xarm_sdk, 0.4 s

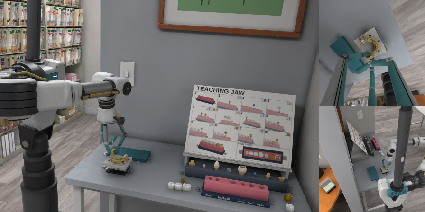R 410 -50 73, 3 16 -99, -83 -54 -11, 30, tips 0 -13 200, -35 -20 145, -9 7 200. Camera 881 -980 579, -28 92 -28, 95 31 6
arm.set_servo_cartesian([410.4, -50.2, 72.9, -173.4, 6.6, -56.1])
arm.set_gripper_position(148)
arm.move_thumb(0.0, -13.2, 200.4)
arm.move_index(-34.6, -20.1, 145.5)
arm.move_middle(-9.4, 7.0, 200.2)

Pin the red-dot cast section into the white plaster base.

arm.set_servo_cartesian([411.0, -49.9, 63.1, -173.2, 6.6, -56.0])
arm.set_gripper_position(77)
arm.move_thumb(0.0, -6.3, 198.2)
arm.move_index(-34.4, -20.3, 145.6)
arm.move_middle(-4.0, -1.8, 197.2)
